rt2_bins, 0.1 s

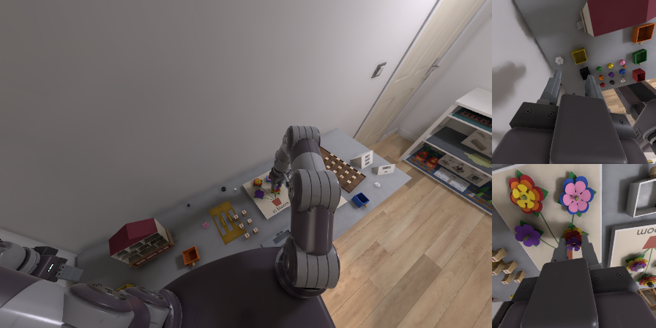R 463 -333 70, -1 1 -100, 24 -97 -1, 29. L 239 432 292, 0 0 -100, -28 -96 0, 48. Base. Head -17 50. Camera 16 -23 866, 62 -19 -76, -30 -96 0

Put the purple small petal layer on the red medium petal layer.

0 127 128 127 128 128 128 182 128 128 128 128 128 128 125 128 128 128 128 128
